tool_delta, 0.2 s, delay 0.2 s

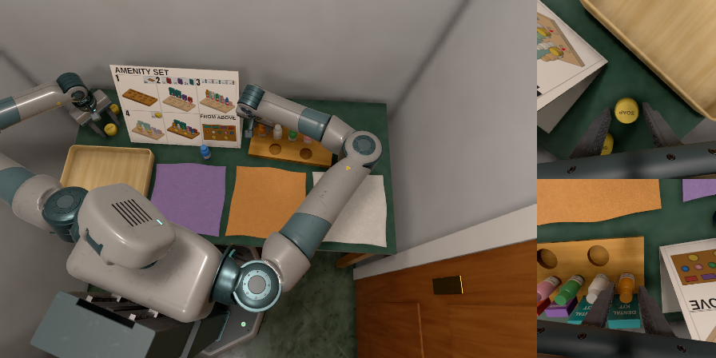R -23 1079 591, 8 98 20, -93 1 36, 44. L -606 1136 618, 0 100 0, -69 0 -73, 60. Base. Camera 1161, 0 94 34, 100 0 0

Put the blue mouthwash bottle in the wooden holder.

R508507443500503500500 L500500500 B500500500
